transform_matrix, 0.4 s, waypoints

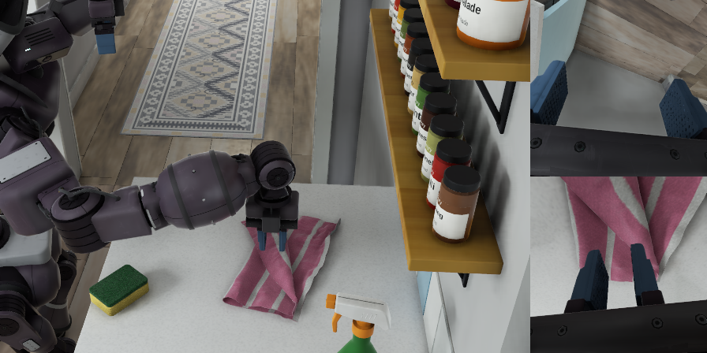R 731 -603 84, 1 -2 -100, 96 -28 2, 26. L 456 -52 269, 0 0 -100, 0 100 0, 94. Camera 501 -1605 990, 17 79 -59, 98 -20 1
right matrix: 0.282 0.959 0.013 0.731 0.959 -0.281 -0.015 -0.603 -0.011 0.017 -1.000 0.084; gripper: 0.026
left matrix: -1.000 0.001 -0.001 0.456 0.001 1.000 0.000 -0.052 0.001 0.000 -1.000 0.269; gripper: 0.094

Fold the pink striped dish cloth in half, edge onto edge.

right matrix: -0.083 0.996 0.008 0.688 0.997 0.083 -0.006 -0.477 -0.006 0.008 -1.000 0.074
left matrix: -1.000 0.001 0.000 0.456 0.001 1.000 0.000 -0.052 0.000 0.000 -1.000 0.269
